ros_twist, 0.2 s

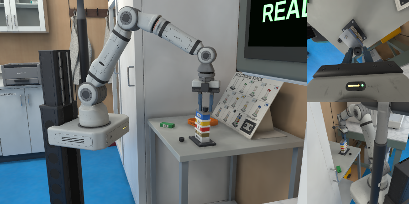R 613 0 161, 0 0 -100, 100 1 0, 32. Base. Camera 776 -1106 430, -33 92 -21, 94 34 -2

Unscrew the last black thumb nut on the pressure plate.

twist: {linear: {x: 0.000, y: 0.000, z: 0.000}, angular: {x: -0.02, y: 0.00, z: -2.12}}
gripper: {position: 0.032}
cmd_vel: {linear: {x: 0.000, y: 0.000}, angular: {z: 0.00}}
